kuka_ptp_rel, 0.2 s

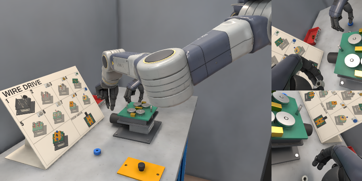R joints 48 52 -85 74 67 -49 -25, 558 -160 68, 0 0 -100, 71 71 0, 37, tips 15 21 124, 24 73 125, 6 73 125, -10 40 66, -21 39 60. L joints 45 71 -93 85 75 -48 -7, 552 120 156, 1 0 -100, -69 72 0, 8, tips 15 -35 123, 23 -58 125, 6 -57 125, -10 -41 56, -22 -41 52. Torso joints 680. Base. Camera 190 797 486, 34 -88 -33, -93 -35 0

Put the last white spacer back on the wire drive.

R: PTP_REL {A1 -0.32, A2 -1.34, A3 -0.20, A4 -1.86, A5 -0.04, A6 1.42, A7 -1.71}
L: PTP_REL {A1 -5.66, A2 0.96, A3 1.27, A4 0.84, A5 -3.01, A6 -1.86, A7 6.40}
L: GRIP(0.0)
L: SET_ring({ring_x -0.9, ring_y -1.8, ring_z -0.4})
L: SET_little({little_x -0.7, little_y -1.7, little_z -1.6})
